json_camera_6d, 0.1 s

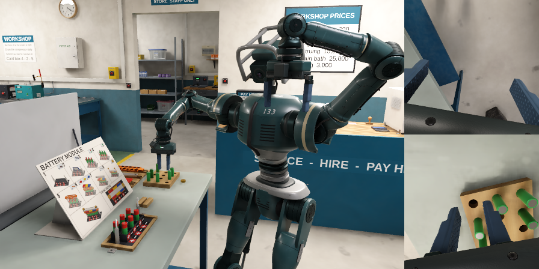R -185 158 1463, -1 97 24, -98 -6 21, 31. L 234 -83 849, -1 97 23, 68 18 -71, 110. Base. Camera 610, 1 -97 -23
{"right": {"position": [-0.185, 0.158, 1.463], "rotation": [-0.221, 0.228, -0.948, -0.975, -0.064, 0.212], "gripper": 0.031}, "left": {"position": [0.234, -0.083, 0.849], "rotation": [0.730, -0.155, 0.665, 0.683, 0.176, -0.709], "gripper": 0.110}, "base": [0.000, 0.000, 0.000]}

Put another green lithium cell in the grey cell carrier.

{"right": {"position": [-0.171, 0.154, 1.512], "rotation": [-0.222, 0.230, -0.948, -0.975, -0.063, 0.213], "gripper": 0.031}, "left": {"position": [0.234, -0.083, 0.849], "rotation": [0.730, -0.155, 0.666, 0.683, 0.175, -0.709], "gripper": 0.110}, "base": [0.000, 0.000, 0.000]}
